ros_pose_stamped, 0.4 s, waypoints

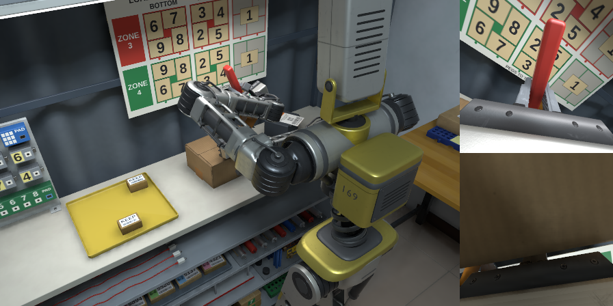R 530 77 117, 95 4 -30, -4 100 0, 0. L 541 -2 310, 100 3 0, 2 -92 38, 22. Base. Camera -459 653 890, 69 -43 -59, -55 -84 -3
right_pose: {position: {x: 0.5304, y: 0.0766, z: 0.1173}, orientation: {x: -0.015, y: 0.806, z: 0.012, w: 0.592}}
right_gripper: {position: 0.0000}
left_pose: {position: {x: 0.5414, y: -0.0024, z: 0.3100}, orientation: {x: 0.690, y: 0.147, z: 0.697, w: 0.129}}
left_gripper: {position: 0.0218}
base: {forward: 0.0000, left: 0.0000, turn_left: 0.000}

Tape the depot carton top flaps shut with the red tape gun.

right_pose: {position: {x: 0.5051, y: 0.0764, z: 0.1210}, orientation: {x: -0.015, y: 0.810, z: 0.010, w: 0.586}}
left_pose: {position: {x: 0.5407, y: 0.0403, z: 0.2983}, orientation: {x: 0.681, y: 0.194, z: 0.685, w: 0.172}}
left_gripper: {position: 0.0000}
